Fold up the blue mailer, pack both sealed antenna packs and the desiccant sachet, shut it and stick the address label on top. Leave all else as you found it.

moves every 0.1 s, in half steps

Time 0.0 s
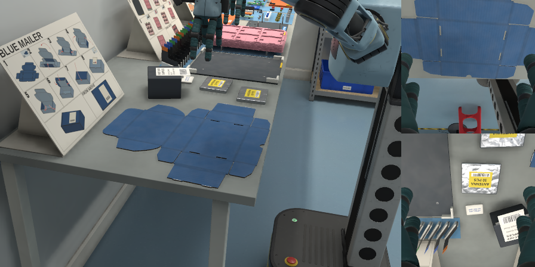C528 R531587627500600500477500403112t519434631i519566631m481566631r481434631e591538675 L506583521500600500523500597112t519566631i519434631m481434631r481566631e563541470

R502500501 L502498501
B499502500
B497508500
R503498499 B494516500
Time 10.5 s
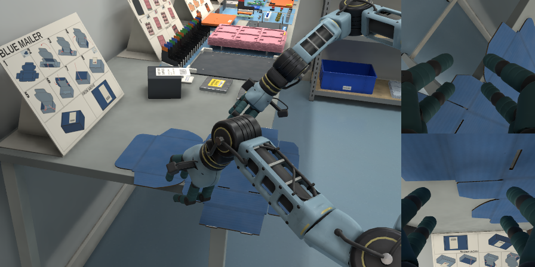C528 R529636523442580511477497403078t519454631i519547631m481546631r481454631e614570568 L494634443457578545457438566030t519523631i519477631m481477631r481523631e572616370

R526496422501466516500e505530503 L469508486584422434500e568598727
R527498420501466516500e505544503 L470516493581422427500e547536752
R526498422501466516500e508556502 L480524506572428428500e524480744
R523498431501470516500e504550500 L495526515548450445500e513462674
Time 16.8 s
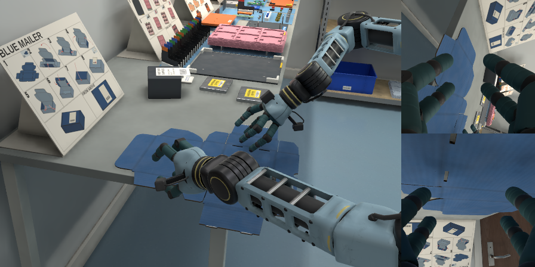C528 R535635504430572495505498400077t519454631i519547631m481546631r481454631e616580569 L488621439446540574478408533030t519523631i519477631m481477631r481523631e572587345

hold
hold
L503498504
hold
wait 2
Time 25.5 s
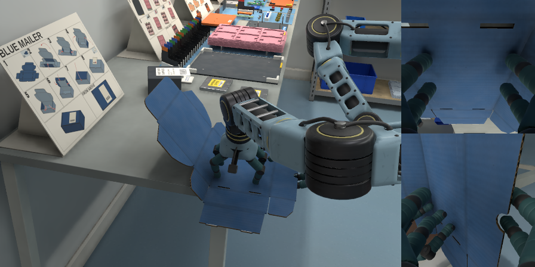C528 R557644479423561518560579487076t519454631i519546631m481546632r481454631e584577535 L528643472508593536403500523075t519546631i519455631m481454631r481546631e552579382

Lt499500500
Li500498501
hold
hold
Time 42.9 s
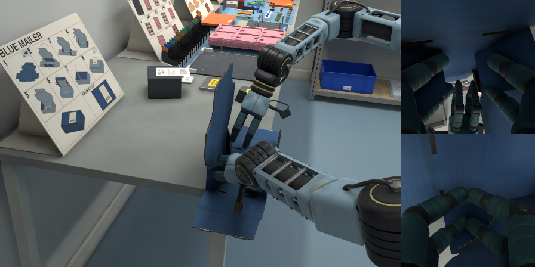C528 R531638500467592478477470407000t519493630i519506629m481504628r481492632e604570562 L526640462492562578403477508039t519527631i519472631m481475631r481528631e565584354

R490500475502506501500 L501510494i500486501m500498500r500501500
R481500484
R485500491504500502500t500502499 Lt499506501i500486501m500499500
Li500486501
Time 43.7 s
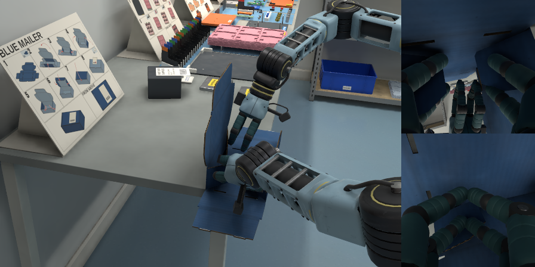C528 R529638497466592480475471407000t519493630i519507629m481504628r481492632e601570559 L527640462492562578403477508041t519528631i519471631m481471631r481529631e565584354

Li500486501m500501500
Rt499503499i500498499 Lt499507501
hold
R499500497
Li500486501
hold
Lm500503500
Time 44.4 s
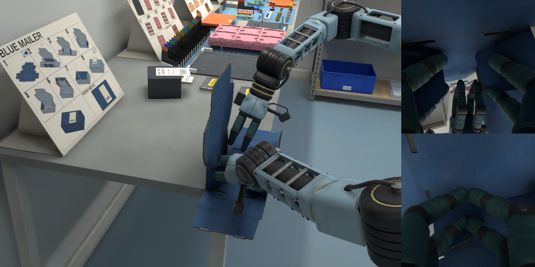C528 R529638496466592480475471407000t519493630i519507630m481504628r481492632e601570559 L527640462492562578403477508041t518529631i519471631m481470631r481529631e565584354

hold
hold
R526472501496498494500 Lm500503500
R555446506492496489500 Lt500507501
R573426523484492482500
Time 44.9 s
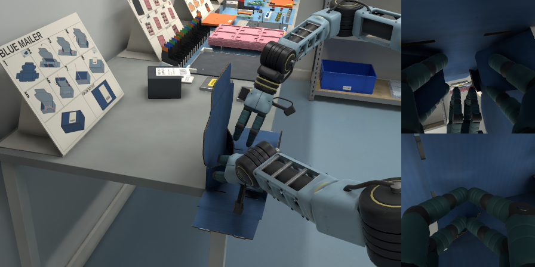C528 R534633497469592478476469408000t519493630i519507630m481504628r481492632e604569561 L527640462492562578403477508042t519529631i519471631m481470631r481530631e565584354

R580430542478490476500 Li500485501m500504500
R582448561477490474500
R588474572480490477500
R588502570483490479500 Lr500499501
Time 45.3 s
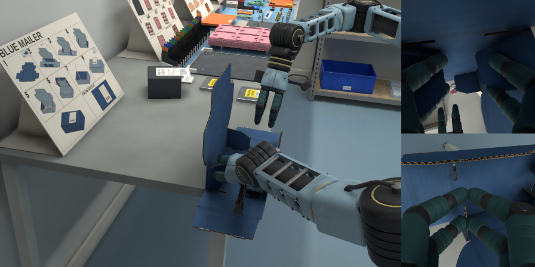C528 R546625505481592467476463410000t519493630i519507630m481505628r481492632e617568570 L527640462492562578403477509042t519529631i519471631m481470631r481530631e565584354

R580526560486492482500
R556556535 Lm500504499r500499500
R527574513e514520507
R495564506e488514497
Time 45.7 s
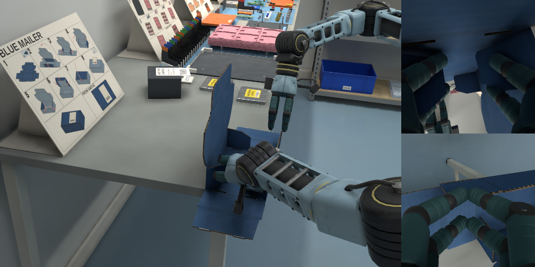C528 R557634513489591460476459412000t519493630i519507629m481505628r481492632e627572574 L527640462492562578403477509042t519529631i519471631m481471631r481530631e565584354

R469538514e475506493 Lr500498500
R450516516t500511495i500485493m500486493r500517491e464502487
R439506513500500500500t500520489i500472482m500474483r500530480e455500483 Lt499507501
R435502496t500526483i500465473m500466474r500537470 Lr500498499
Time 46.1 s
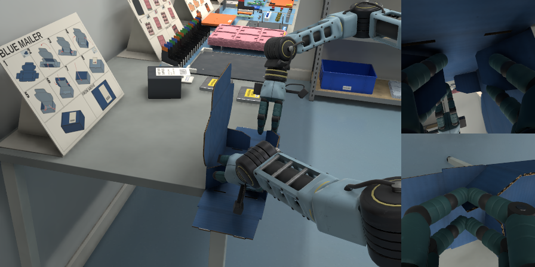C528 R549637515489591460476459412000t519495630i519505629m481502627r481493631e622572572 L527640462492562578403477509042t519529631i519471631m481471631r481530632e565584354

R436502481i500465473r500537470
R445500463502500501500m500468475
R453500449504500500500m500469476r500538470
R469500439507500499500t500520488i500472481m500475483r500532478
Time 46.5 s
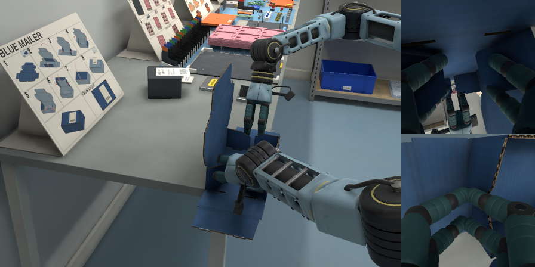C528 R540637509490592461476460412000t519495630i519504629m481501627r481493631e613573567 L527640462492562578403477509042t519529631i519471631m481471631r481529631e565584354

R482498434512502499500t500514492i500480488m500483490r500523485
R497498430514502498500t500508496i500489494m500492495r500514492
R510498432514500498500t500501500i500499500m500502501r500504498
R522498435512500497500t500500499i500501500m500503501r500503498 Lr500497500
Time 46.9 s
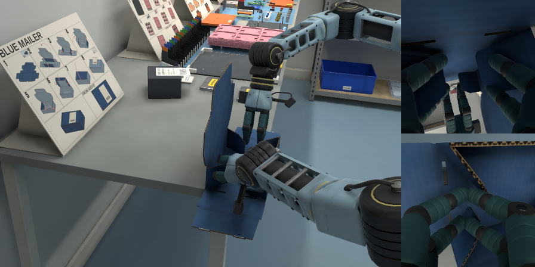C528 R540637499491594468475467409000t519494630i519506630m481503628r481491632e605571562 L527640462492562578403477509042t519529631i519471631m481471631r481529631e565584354

R529498443512500497500t500500499
R525498461t500501499m500501500
R513494482t500501500r500502499 Lm500505500
R485470513t500495501i500506501m500506501r500496500
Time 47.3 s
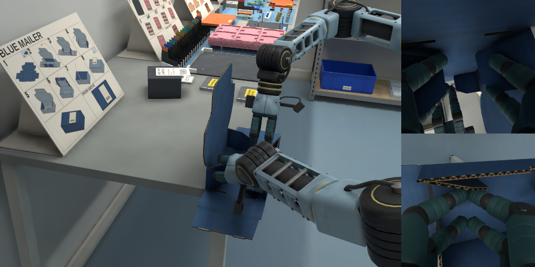C528 R543637493492596473475471408000t519493630i519507630m481506629r481492631e602569560 L527640462492562578403477509042t519529631i519471631m481471631r481529631e565584354

R469442538498500499500t500484502i500517502m500517502r500484502 Lm500505499
R482428562488500501500t500477501i500523501m500525501r500477501
R515432576475500506500 Lt499507500
R557462585455500512500t500490499m500512500r500488499
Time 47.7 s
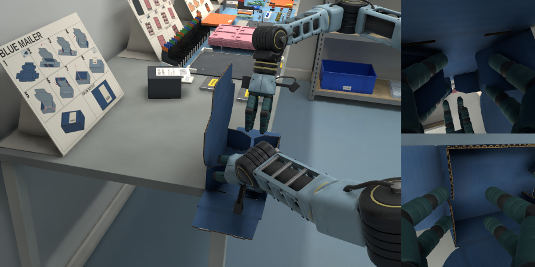C528 R542626502490593465475464410040t519471632i519527631m481528630r481472632e607567564 L527640462492562578403477509042t518529631i519471631m481471631r481529631e565584354

R589492584439500518500t500497499i500504500r500496499
R606520581428500521500t500500499m500501500 Lr500498500
R613532575426500521500t500501500m500499500r500501500 Lt500507501
R614542567431500520500r500501500
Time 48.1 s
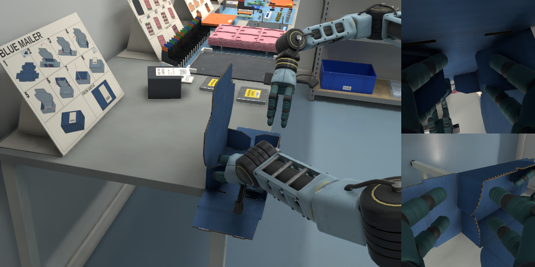C528 R558628515482571432481430431043t519470631i519530631m481530630r481470631e636575576 L527640462492562578403477509042t518529631i519471631m481471631r481529631e565584353

R609556556440500516500i500499500 Lr500499499
R579578533456500513500t500501500m500499501r500501500
R541596512472500507500
R491584505i500499500
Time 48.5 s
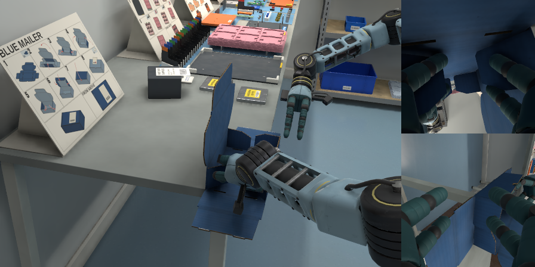C528 R570640520477551417487414451042t519471631i519529631m481529631r481471632e651577576 L527640462492562578403477509042t519530631i519471631m481471631r481529631e565584354

R457556506496500500500m500499500 Lm500505500r500498500
R456524508
R471508504500502500500 Lt500506502
hold
